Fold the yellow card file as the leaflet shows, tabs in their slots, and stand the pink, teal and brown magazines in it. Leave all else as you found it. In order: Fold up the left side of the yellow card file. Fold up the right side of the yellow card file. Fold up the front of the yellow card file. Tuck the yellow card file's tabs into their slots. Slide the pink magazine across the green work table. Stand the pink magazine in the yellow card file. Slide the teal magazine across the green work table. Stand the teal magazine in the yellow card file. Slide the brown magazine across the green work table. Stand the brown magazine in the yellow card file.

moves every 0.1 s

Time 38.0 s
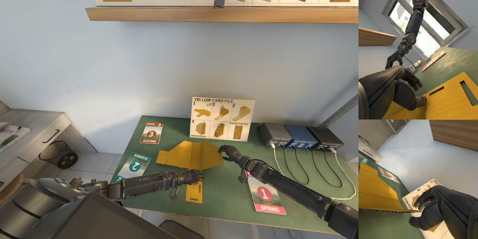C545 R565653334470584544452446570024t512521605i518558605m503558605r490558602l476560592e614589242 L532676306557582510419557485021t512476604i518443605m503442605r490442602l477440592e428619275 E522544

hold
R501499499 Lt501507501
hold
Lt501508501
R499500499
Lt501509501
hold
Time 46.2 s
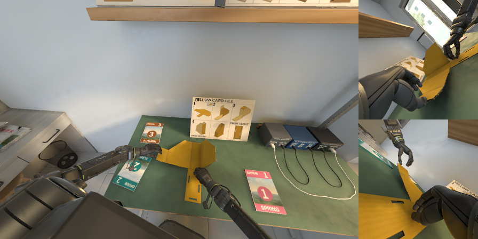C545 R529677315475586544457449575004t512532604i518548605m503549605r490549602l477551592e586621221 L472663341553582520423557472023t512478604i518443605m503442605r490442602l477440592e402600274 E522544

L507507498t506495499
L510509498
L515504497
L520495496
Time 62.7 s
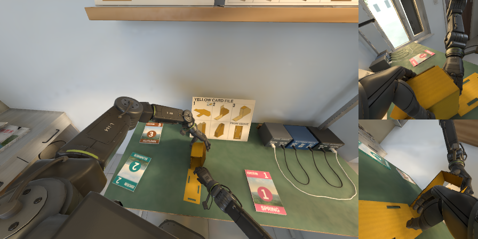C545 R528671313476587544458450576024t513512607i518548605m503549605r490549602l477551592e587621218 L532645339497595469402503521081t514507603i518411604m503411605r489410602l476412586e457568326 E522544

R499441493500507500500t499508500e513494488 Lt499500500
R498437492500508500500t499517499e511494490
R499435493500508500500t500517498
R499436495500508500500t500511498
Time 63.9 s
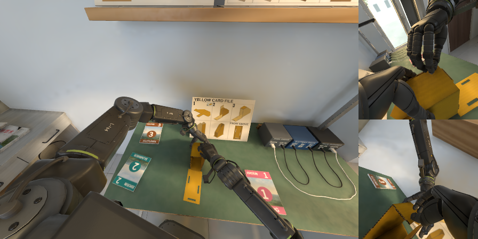C545 R531635328483587547470450581006t513530605i518548605m503549605r490549602l477551592e592616229 L532646339497595469402503521081t513507603i518411604m503411605r489410602l476412586e457568326 E522544

R502512502500500500500
hold
Lt500500501
Lt500503501
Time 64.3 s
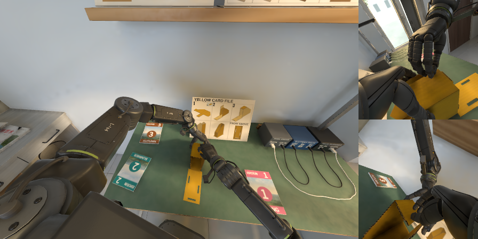C545 R532638328483587546470451582006t513530605i518548605m503549605r490549602l477551592e591616229 L532646339497595469402503521081t513507603i518411604m503411605r489410602l476412586e457568326 E522544

hold
Lt500502500
hold
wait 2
Li500510502m500505500r500506500l500504502
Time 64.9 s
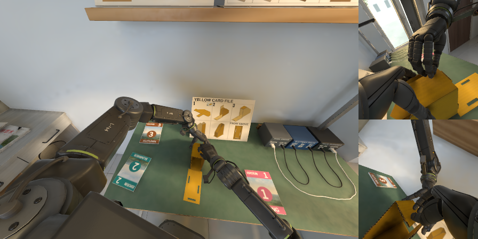C545 R532638328483587546470451582006t513530605i518548605m503549605r490549602l477551592e591616229 L532646339497595469402503521081t513511603i518411604m503411605r489410602l476412586e457568326 E522544

Li500515501m500511500r500512500l501508504
Li500514501m500512500r500512500l501508504
Li500504500m500511500r500511500l500506503
Li500503500m500505500r500505500l500502501
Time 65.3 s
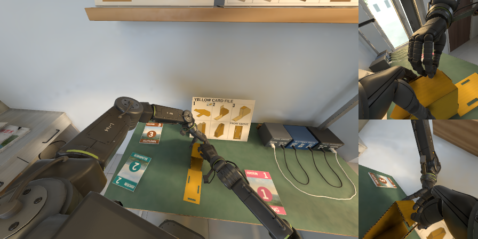C545 R532638328483587546470451582006t513530605i518548605m503549605r490549602l477551592e591616229 L532646339497595469402503521074t513511603i517424606m503424605r490424602l477421590e457568326 E522544

Lt500498501i500501500m500499500r500505500l500504502
Lt500490503i500505500m500500499r500504500l500506501
Lt500482504i500508500m500503500
Lt500477504i500510500m500505500r500503500
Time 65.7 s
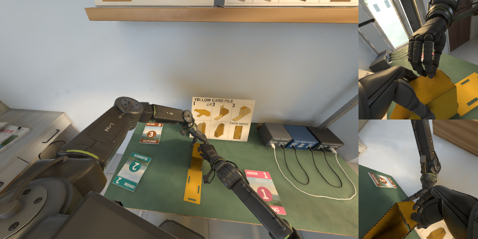C545 R532638328483587546470451582006t513530605i518548605m503549605r490549602l477551592e591616229 L532646339497595469402503521066t513505605i517427605m503426605r489427602l477426591e457568326 E522544

Lt500481503i500510500r500504500l500502501
Lt499482502i500515499m500507499r500505500l501504501
hold
Lt498484501r501505500l501503501
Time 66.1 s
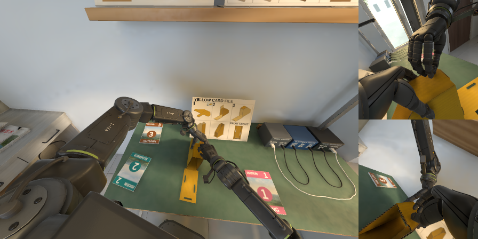C545 R532638328483587546470451582006t513530605i518548605m503549605r490549602l477551592e591616229 L532646339497595469402503521061t514502606i518429605m503428605r489429602l477428592e457568326 E522544

Lm500504500
hold
hold
R494494493t500497500i500504501m500503500r500503500l500503500 L500501499
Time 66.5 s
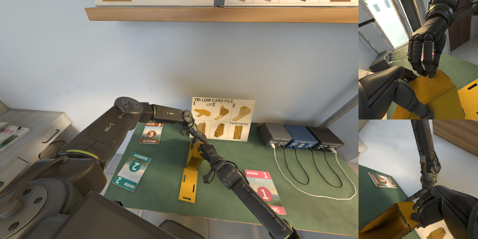C545 R532638328483587546470451582006t513530605i518548605m503549605r490549602l477551592e591616229 L532646339497595469402503521061t513502605i518429606m503429605r490430602l477427592e457568326 E522544

R488490486t500490500i500509501m500509500r500508500l500507500 L500503499
R483489471500499500500i500509500r500508500l500507500e497505486
R480493457r500506500l500506500e497508474
R480503447501498500500t500498500e497509462
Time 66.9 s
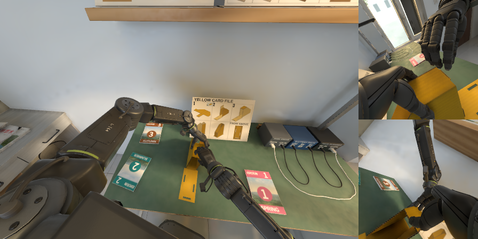C545 R526635318483587546469450581024t513521605i518557605m503557605r490558602l477558592e590618225 L532646340497595469402503521061t513503605i518430606m503429605r490430602l477427592e458569326 E522544

R481515443501497501500
R482528443501495501500
R483539445502494501500
R484546448502493501500
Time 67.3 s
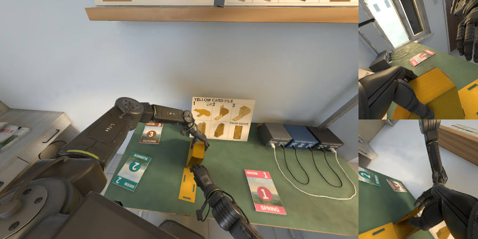C545 R520644300479586547465448578024t513521605i518558605m503558605r490558602l477559592e588620208 L532646340497595469402503521061t513503605i518430605m503429605r490430602l477427592e458569326 E522544

R485551452502494501500 Lt497483502i500511499m500502500r500504500l501501500
R488555458501495501500
R490558464
R493555473
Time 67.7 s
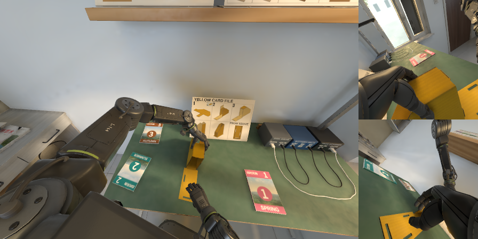C545 R516663287476585547462447576024t513521605i518558605m503558605r490558602l477559592e581621192 L532646340497595469402503520061t513503605i518429605m503429605r490430602l477427592e458569326 E522544

R495548480
R498537489
R500527497
R501516504
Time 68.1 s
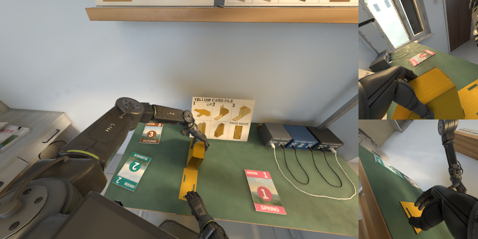C545 R515674283476585547462447576024t513521605i518558605m503558605r490558602l477559592e572622187 L532646340497595469402503520061t513503605i518429605m503429605r490429603l477427592e458569326 E522544

R502508509
R502502508
R501501505t500499500
R500501502500500499500t499498500
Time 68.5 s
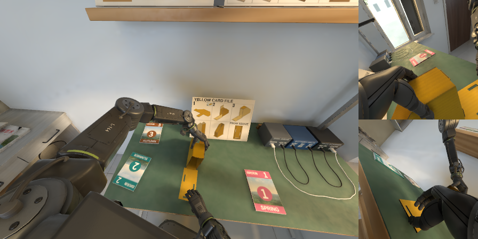C545 R516676286476585547462447576023t514522604i518558605m503558605r490558602l477559592e571623189 L532646340497595469402503520061t513503605i518429605m503429605r490429603l477427592e458569327 E522544

hold
Rt498499500
Rt497499500
L498501499
Rt497498500 L495501499t499484502i499512499l499502500
L493501500
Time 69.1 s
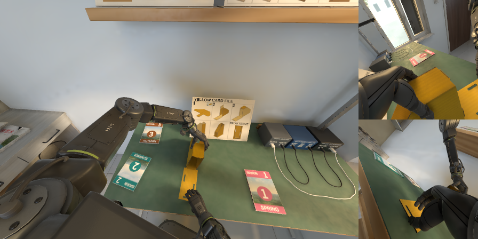C545 R516676286476585547462448576024t514521604i518558605m503558605r490558602l477559592e572623189 L532646340497595469402503520061t513503605i517429605m503429605r490429603l477427592e458569327 E522544

Rt496498501 L490501500
R500499501 L489501501l501503501
R500497501500501500500 L488501501
R500493501t495498500 L489502501
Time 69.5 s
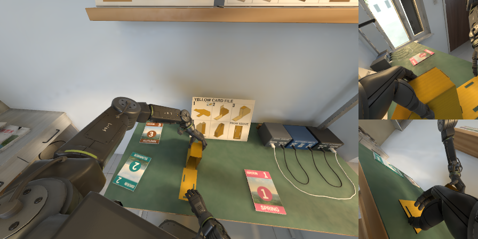C545 R516676286476585547462448576024t514521605i518558605m503558605r490558602l477559592e572623189 L529646341497595469402503520062t513503605i517429605m503428605r489429603l477428592e455568327 E522544

R500486500 L490502500r500504499l501501500
R501474502 L492502500
R502461506t498502500 L494502499t496484501
R503451512
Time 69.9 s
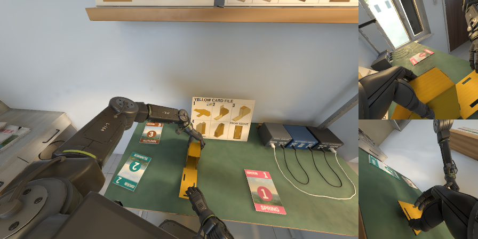C545 R516667287477585547463448577028t511517605i518558605m503558605r490558602l477559592e576622190 L527646342497595469402504520061t514502606i517428605m503428605r489428602l477427592e453568327 E522544

R504445520t499504499e535494530
R506445528t499505499e534494540
R507447535e530494547 Lt495486501i501514499m501505499r501505500l500502500
R509453542t498506499e525494552
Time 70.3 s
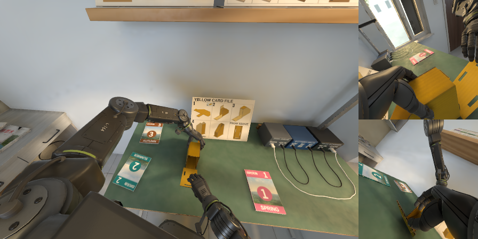C545 R518648296477585547463448577027t513519605i518558605m503558605r490558602l477559592e587620201 L526646342497595469402504520061t513502605i517429605m503428605r489429602l477428592e453568327 E522544

R510459548t498506499e520492556
R511467554e516490558 Li500513499l501503500
R512475558e512488557
R510484549e508489546
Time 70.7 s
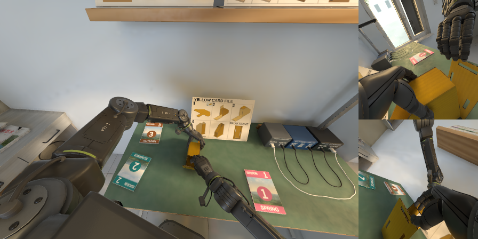C545 R522637314477585547462448576018t511527603i518558605m503558605r490558602l477559592e593617220 L526646342497595469402503520061t512502605i517429605m504428605r489429602l477429591e453568327 E522544

R507491531t499497501
Rt500495501 Lm500503500l500503501
R501499504t500494501
Rt500493501
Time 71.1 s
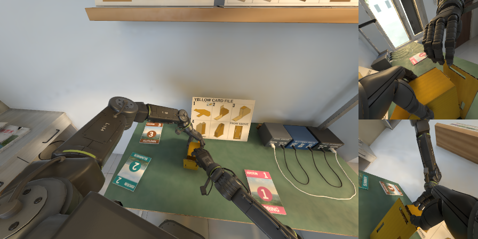C545 R523636319477585547462448576020t512525604i518558605m503558605r490558602l477559592e594615227 L526646341497595469402503520061t513502605i517429605m504428605r489429602l477429592e453568326 E522544

Rt499493501
Rt499493501
R501501504t499493501 L496502498
R501501508t499492501 L494502499
R502501512
